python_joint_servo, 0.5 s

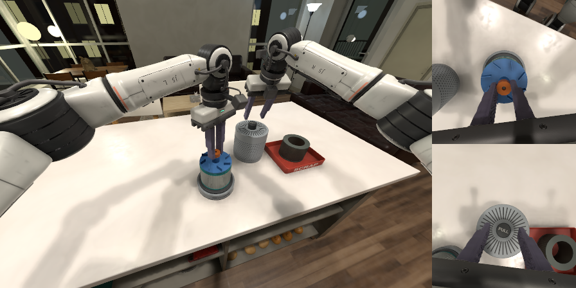R joints 97 27 -77 63 -103 89 31, 670 -209 208, 36 2 -93, 6 -100 0, 58. L joints 99 -1 -83 61 -85 100 -75, 508 -38 165, 0 -1 -100, -67 74 0, 27. Torso joints 373. Base. Head -5 38. Camera 157 -8 475, 78 -7 -62, -9 -100 0
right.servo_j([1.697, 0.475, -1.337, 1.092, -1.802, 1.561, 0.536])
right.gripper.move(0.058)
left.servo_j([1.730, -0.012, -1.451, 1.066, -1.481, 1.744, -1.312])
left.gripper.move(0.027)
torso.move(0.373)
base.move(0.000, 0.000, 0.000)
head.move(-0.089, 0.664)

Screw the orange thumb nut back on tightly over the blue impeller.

right.servo_j([1.698, 0.476, -1.337, 1.095, -1.803, 1.562, 0.538])
left.servo_j([1.719, -0.010, -1.433, 1.080, -1.504, 1.753, -2.412])
left.gripper.move(0.021)
